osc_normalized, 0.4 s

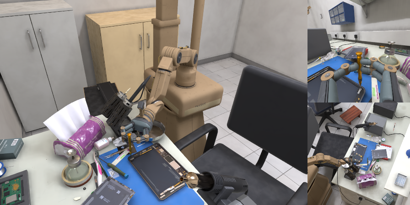R 404 -476 843, 63 -77 1, -77 -63 0, 2, tips 0 -7 107, 10 9 110, -10 9 110. Camera 892 -659 1337, -73 40 -55, 49 87 0

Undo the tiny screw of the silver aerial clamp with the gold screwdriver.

[0.001, -0.002, 0.023, 0.001, -0.003, 0.004, 1.00, 0.000, 0.000, 0.000, 0.000, 0.000, 0.000, 0.000, 0.000, 0.000]
